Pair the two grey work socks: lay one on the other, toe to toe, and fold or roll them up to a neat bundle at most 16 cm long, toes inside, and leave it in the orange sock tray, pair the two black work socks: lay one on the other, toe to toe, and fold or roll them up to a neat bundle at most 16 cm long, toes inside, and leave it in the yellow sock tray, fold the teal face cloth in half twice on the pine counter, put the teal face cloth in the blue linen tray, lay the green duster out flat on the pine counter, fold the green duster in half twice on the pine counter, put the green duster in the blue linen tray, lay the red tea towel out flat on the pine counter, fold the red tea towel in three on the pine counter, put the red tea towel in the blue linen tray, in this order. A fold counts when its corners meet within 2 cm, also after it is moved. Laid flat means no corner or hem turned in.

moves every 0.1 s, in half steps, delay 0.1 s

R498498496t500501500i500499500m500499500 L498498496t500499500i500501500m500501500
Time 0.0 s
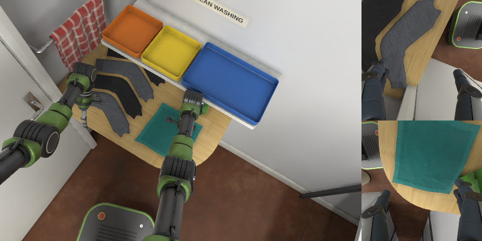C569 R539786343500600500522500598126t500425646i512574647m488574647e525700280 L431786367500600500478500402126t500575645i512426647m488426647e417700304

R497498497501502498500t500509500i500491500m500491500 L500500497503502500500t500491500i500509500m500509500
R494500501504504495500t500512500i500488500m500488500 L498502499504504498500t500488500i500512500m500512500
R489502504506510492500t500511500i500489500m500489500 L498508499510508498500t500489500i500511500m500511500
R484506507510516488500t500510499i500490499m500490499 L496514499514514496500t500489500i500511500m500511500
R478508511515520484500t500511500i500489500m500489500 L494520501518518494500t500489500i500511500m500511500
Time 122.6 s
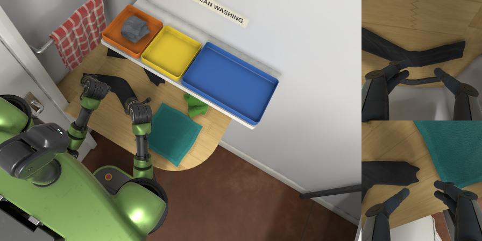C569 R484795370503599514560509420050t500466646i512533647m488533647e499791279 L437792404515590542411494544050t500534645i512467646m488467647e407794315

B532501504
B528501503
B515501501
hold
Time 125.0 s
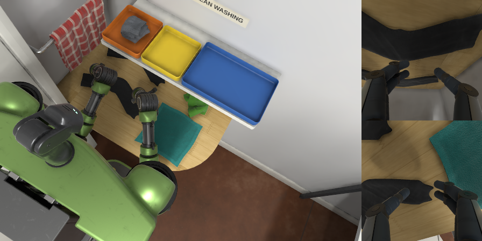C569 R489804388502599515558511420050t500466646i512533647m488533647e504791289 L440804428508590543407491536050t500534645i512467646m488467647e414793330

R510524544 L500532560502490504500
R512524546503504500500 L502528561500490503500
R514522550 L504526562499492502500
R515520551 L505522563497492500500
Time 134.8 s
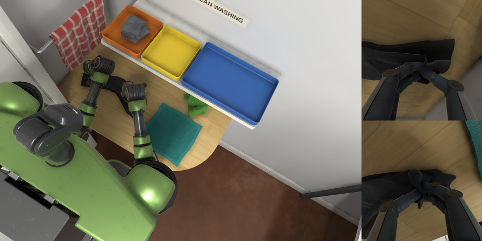C569 R475812394501600501552500415000t500494641i512507643m488507643e500788299 L424812426493598517403489523000t500506641i512494644m488495644e416792338

R494520485499498502500 L493518487488494493500
R494518488 L492518488489496494500
R496516489500498500500 L493516489491498495500
R496512492 L495512491494498495500t500480489i500516492
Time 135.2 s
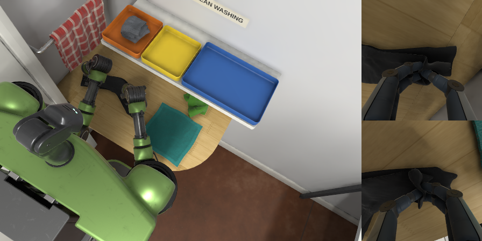C569 R474815392500600500553500415000t500494641i512507643m488507643e500789297 L423815424497599511402494520000t500506641i512494644m488495644e416792339

R499508492500498500500t500513494i500489496m500490496 L495508493t500486493i500510495m500510495
R502504491t500498501i500501501m500502501 L495502496t500501500i500498500m500498500
R503500490t500488504i500509503m500510503 L494500498t500512504i500489503m500489503
R505498491t500487504i500511502m500511503 L494498501t500513505i500489503m500488503
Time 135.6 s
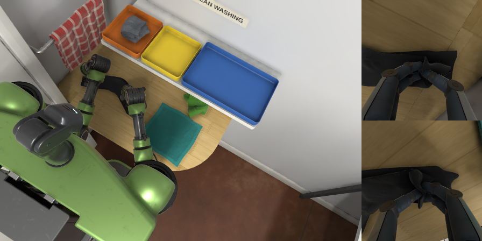C569 R474817391500600500554500416000t500494641i512508644m488507644e500789296 L422816424498600509402497520000t500506641i512494644m488494644e415792338

R505498491t500485504i500513502m500513503 L493498499t500515504i500487503m500486503
R505498491t500493502i500506501m500506501 Lt500506501i500494501m500494501
R506500489t500494500i500505500m500506500 L493496499t500506500i500494500m500494500
R506498489i500503500 Lt500503500
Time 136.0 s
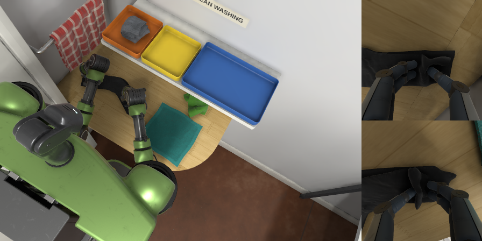C569 R474817390500600500554500416024t500478646i512520647m488520647e500790295 L421816424498600509402497520023t500521646i512481647m488480647e415792338

R506498489t500496500i500505500m500505500 L493496499t500505500i500494500m500495500
R505498491t500497500i500504500 L493498499t500503500i500496500
R505498491t500496500i500505500m500505500 L493498499t500505500i500495500m500495500
R505498491t500496500 L493498499t500503500
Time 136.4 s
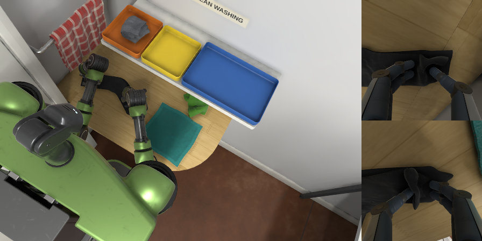C569 R475817389500600500554500416033t500474646i512525647m488525647e501790294 L420816424498600509402497520033t500526646i512476647m488476647e415792338

R505498491t500495500i500505500m500505500 L493498499t500505500i500495500m500495500
R506500489 Lt500503500
R506500489t500495500i500505500m500505500 L494498498t500505500i500495500m500495500
R506498489 L496498499t500503500
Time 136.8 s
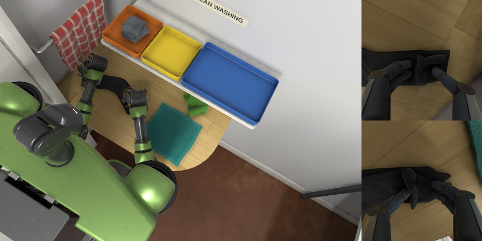C569 R476817388500600500554500416042t500470646i512529647m488529647e501790293 L419816424498600509402497520042t500530646i512471647m488471647e415792338

R505498491t500495500i500505500m500505500 L493496499t500505500i500495500m500495500
R503498493t500497500
L496498499
R503498497m500501500
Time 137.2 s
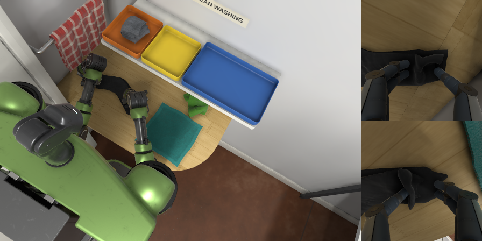C569 R476817386500600500554500416053t500465645i512534647m488534647e501791292 L418816424498600509402497520052t500535646i512466647m488466647e414792338

R503498497 L498498499
hold
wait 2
R498498499503500503500t500502500i500498500m500498500 L501496498494500498500t500499500i500501500m500501500
R497496500507500503500t500508499i500494499m500494499 L504494498488500496500
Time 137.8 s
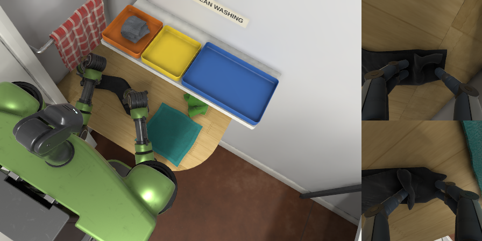C569 R477817386500600500554500416053t500464645i512535647m488535647e501791291 L417816425498600509402497520053t500536646i512466647m488466647e414792339

R497496503t500502500i500498500m500498500 Lt500492498i500506499m500506499
R496496505t500511498i500491499m500491499 L505494497493500497500t500484496i500512498m500513498
R496494505t500503500i500497500m500497500 L505494497495500493500t500475492i500519495m500520495
R495494506t500505499i500496499m500496499 L505496497493500489500t500481494i500516496m500516496
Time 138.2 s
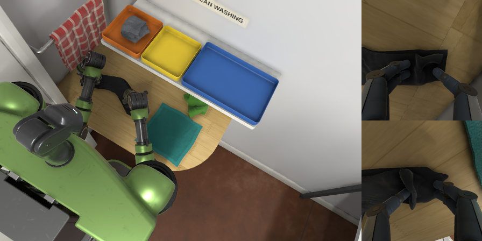C569 R476816387498600503554503416043t500470645i512531646m488530646e502791291 L418815424500600504402500520040t500528644i512471646m488471646e415792341

R496496505t500514497i500489498m500489498 L504496498t500510504i500494502m500494502
R495496506t500503501i500496501m500496501 L505498497495500493500t500515506i500490504m500489504
R496498505t500501501i500498501m500497501 L505498497t500514505m500490503
R496498505t500500501i500499501m500499501 L505500497t500503501i500498501m500498501
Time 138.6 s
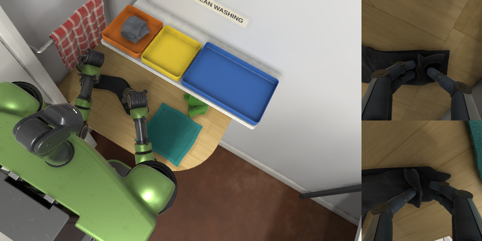C569 R475816388498600503554503416024t500481643i512522645m488522645e501790292 L419815424505600501402505520030t500524644i512476646m488476646e415791343

R496500505t500513496i500490497m500490497 L507500498
R495500506t500503501i500496500m500496500 L507502498t500500501
R495500506t500501502i500497501m500497501 Lt500495499i500504499m500504499
R496500505t500497502i500502501m500502501 L505502497t500498500i500502500m500502500
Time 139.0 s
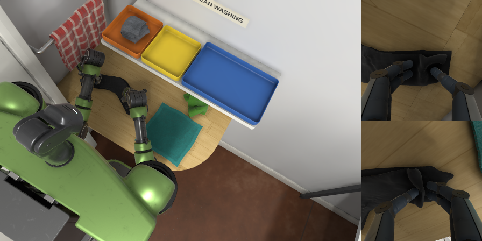C569 R475816389498600503554503416014t500486643i512517645m488517645e501790293 L420815424505600500402505520036t500527645i512474647m488474647e415791343

R497504503t500507498i500495499m500495499 L504502495t500494498i500505499m500505499
R498506499t500499500i500498500m500498500 L503504497t500501500i500500501m500500501
R500506497t500504499i500497500m500497500 L503504497m500499500
R500506497t500504498i500497499m500497499 L501506498t500504501i500497500m500496500
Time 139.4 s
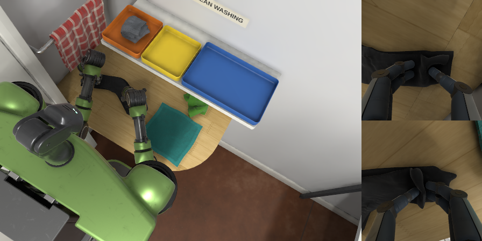C569 R474817390498600503554503416013t500486644i512515646m488515646e501790293 L420816424505600500402505520029t500523645i512477647m488477647e415791342

R503504497t500503499i500498499m500498499 L500504497
R502502494t500495501i500503500m500503500 L497502497t500504501i500496500m500496500
R503500493t500490502i500507501m500507501 L496500499t500504500
R505498491 L493498499t500506500i500496500m500496500
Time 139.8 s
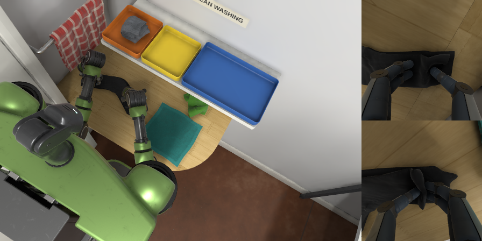C569 R474817390498600503554503416012t500486644i512515645m488515645e501790293 L420817424505600500402505520036t500527646i512474647m488473647e415791342

R505498491t500492501i500507501m500507501 Lt500505500i500497500
R505498491 L493498499t500506500i500496500m500496500
R505498491t500494500i500505500m500506500 L493498499t500506500
Ri500504500 Lt500507500i500496500m500496500
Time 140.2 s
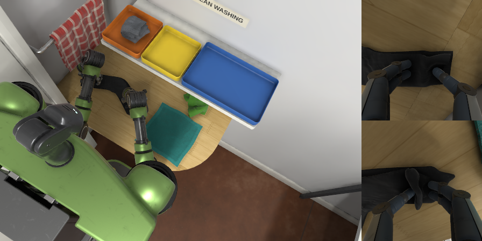C569 R475817389498600503554503416028t500477645i512522646m488522646e501790292 L419817424505600500402505520046t500533645i512470647m488470647e415791342

R505498491t500495500i500505500m500505500 L494498498
Rt500496500i500504500m500504500 L494498498t500504500
R505500491t500495500i500505500m500505500 Lt500502500
R505500491t500496500i500504500m500504500 Lt500501500i500499500
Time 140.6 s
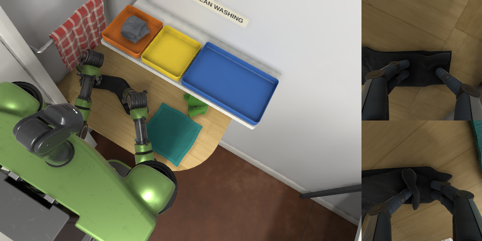C569 R475817388498600503554503416038t500472645i512527646m488527646e501791291 L418817424505600500402505520054t500538645i512467647m488467647e414791342

R505500491t500496500i500504500m500504500 Lt500498500i500502500m500502500
R505498491t500496500i500504500m500504500 Lt500493499i500505499m500505499
R505498491t500496500i500505500m500504500 Lt500489499i500509499m500508499
R505498491 Lt500490499m500507499
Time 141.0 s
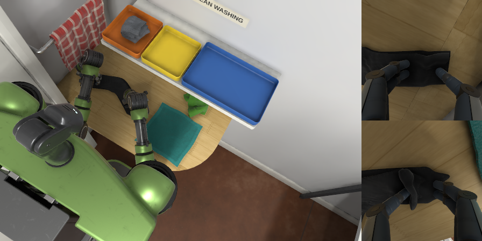C569 R476817387498600503554504416047t500467645i512532646m488532646e502791290 L418817424505600500402505520051t500536645i512468646m488468646e414791342

Ri500502500m500502500 Lm500505500
Li500503500m500504500
hold
Lt500500501
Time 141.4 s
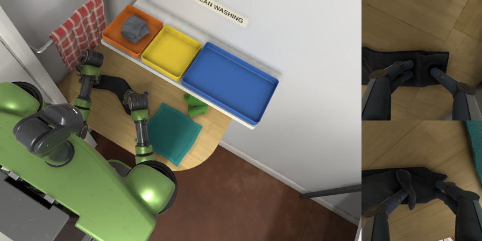C569 R477817386498600503554503416053t500464645i512535646m488534646e502791289 L418817424505600500402505520033t500527645i512476646m488477646e414791342

Lt500501501
Lm500500501
Li500500501
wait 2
R501494498502500501500 Li500501500
R501486498
R500478500503500503500
R500472500505500504500
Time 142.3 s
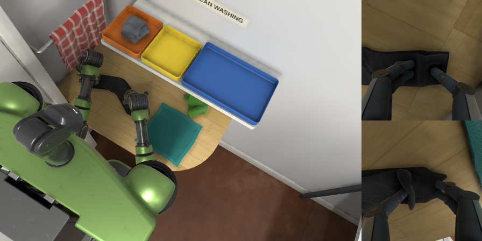C569 R477816386498600504554504416053t500464645i512535646m488534646e502791290 L418817424505600500402505520034t500527645i512477647m488476647e414791342

R497470503506500505500
R495472506507500503500
R489476514
R485482521
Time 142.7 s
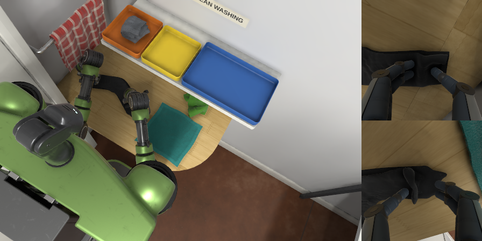C569 R476812387496600507554508416053t500464645i512535646m488534646e502791290 L418817424505600500402505520034t500527645i512477647m488476647e414791342

R479488529
R478492534
R475498537
R477504535
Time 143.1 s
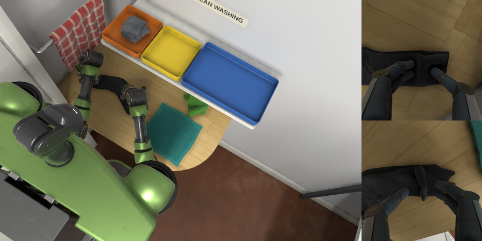C569 R473810393496600507554508416053t500464645i512535646m488534646e500789295 L418817424505600500402505520034t500527645i512477647m488476647e414791342

R480512530
R484518523
R490522515
R495526506
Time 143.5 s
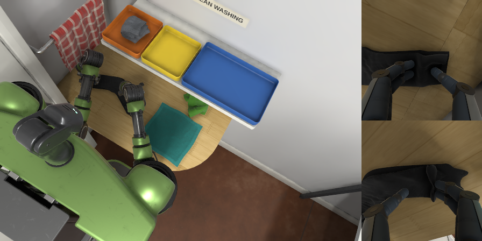C569 R470813397496600507554508416053t500464645i512535646m488534646e499788299 L418817424505600500402505520034t500527645i512477647m488476647e414791342

R499524502
R500522497
R501514496
R503506493
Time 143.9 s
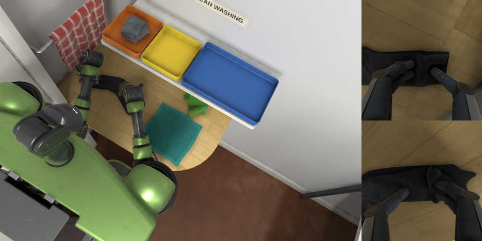C569 R469816398496600507554508416053t500464645i512535646m488534646e499788298 L418817424505600500402505520034t500527645i512477647m488476647e414791342

R506502489
R507500488
R509500486
R510500485m500502501
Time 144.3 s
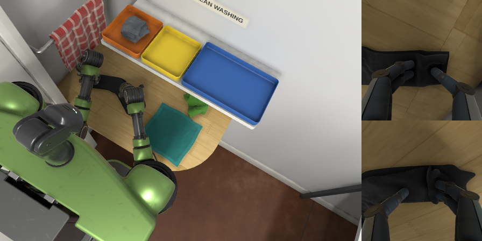C569 R470816396496600507554508416053t500464645i512535646m488534646e500789297 L418817424505600500402505520034t500527645i512477647m488476647e414791342

R510500482
R511500480i500501501
R511500480m500503501
R511500483
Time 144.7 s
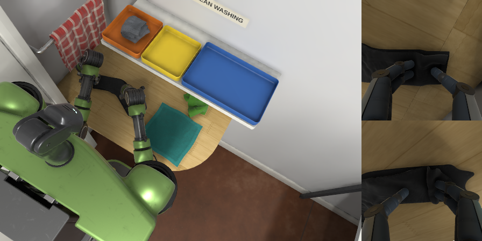C569 R471817394496600507554508416053t500464645i512535647m488533647e500789295 L418817424505600500402505520034t500527645i512477647m488476647e414791342

R511500483
R512500482
R511500480i500501500m500503500
R511500480
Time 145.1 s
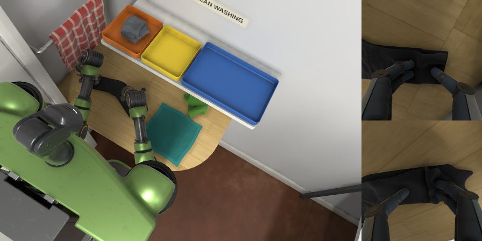C569 R473816392496600507554509416053t500464645i512535647m488534647e501790293 L418817424505600500402505520034t500527645i512477647m488476647e414791342

R511500483
R510500485m500503500
R509500486m500503500
R506500489
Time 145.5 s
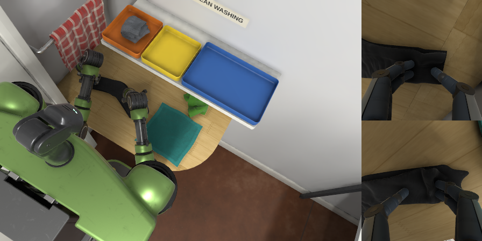C569 R475816389496600507554509416054t500464645i512535647m488535647e502791290 L418817424505600500402505520034t500527645i512477647m488476647e414791342

Ri500501499
hold
hold
hold
Ri500500501
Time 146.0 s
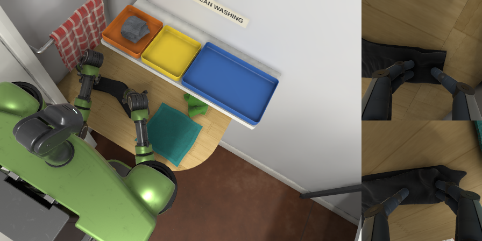C569 R475817389496600507554508416054t500464645i512536646m488536646e502791290 L418817424505600500402505520034t500527645i512477647m488476647e414791342

R500500497498500499500m500501501
R500500497496500499500
R501500498494500498500
R501502498493500497500
R501502498492500494500m500501500
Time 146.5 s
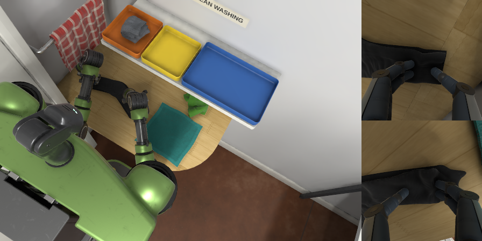C569 R475817389497600504554505416054t500464645i512535647m488536647e501791291 L418817424505600500402505520034t500527645i512477647m488476647e414791342

R498500499492500494500
R498500499492500494500
R498500499493500497500m500501500
R501500498t500498501i500502500m500503500
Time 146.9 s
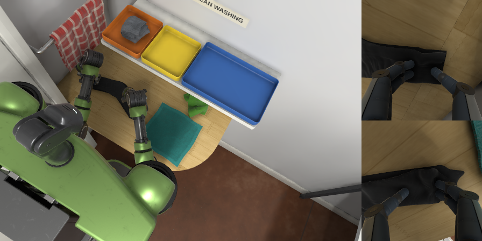C569 R475817389500600500554500416054t500464645i512535647m488536647e501790294 L418817424505600500402505520034t500527645i512477647m488476647e414791342

R503500497497500497500
R504498495t500496500i500503500m500505500
R503498493
Rt500495500i500504500m500505500
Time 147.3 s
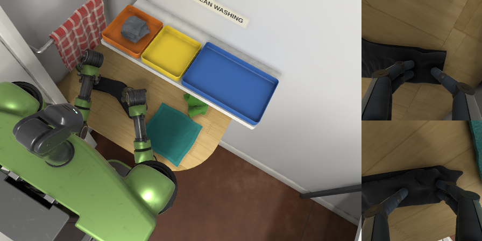C569 R475817388501600498554498416060t500461646i512537647m488539647e500790294 L418817424505600500402505520034t500527645i512477647m488476647e414791342

R503500493t500495500m500502500
R503500493t500494500i500504500m500502500
R503500493
R503500493t500494500i500504500m500503500
